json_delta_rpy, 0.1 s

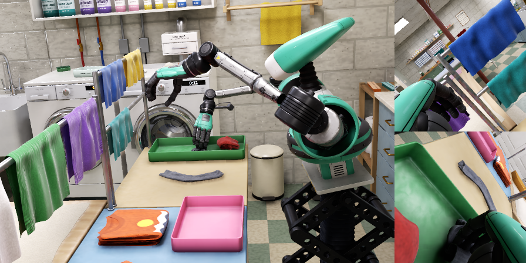R 459 -350 37, 24 0 -97, 4 100 1, 31, tips 15 23 124, 21 70 125, 4 70 125, -13 70 122, -28 72 109. L 556 175 370, 41 -10 -91, -88 22 -42, 32, tips 15 -23 124, 21 -70 125, 4 -71 126, -12 -71 122, -27 -74 109. Base. Camera 369 1550 675, 6 -96 -29, -100 -4 -8

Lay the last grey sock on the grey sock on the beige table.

{"right": {"position": {"x": 0.5, "y": -0.4, "z": 0.0}}}
